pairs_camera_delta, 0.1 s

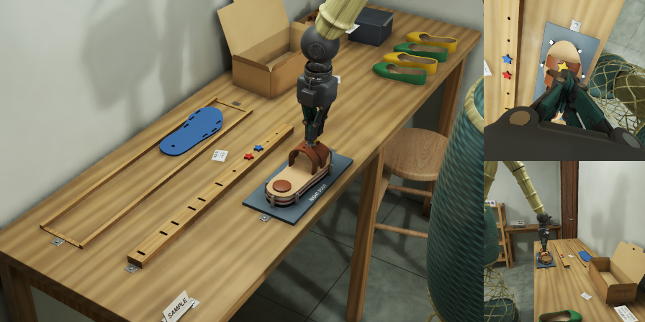R 173 -71 1757, 0 82 58, 83 32 -46, 0. Base. Camera 1080, 0 -82 -58

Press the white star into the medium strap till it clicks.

position x=+0 y=+7 z=+5 grip=+1 | base forward=+0 left=+0 turn_left=+0.0
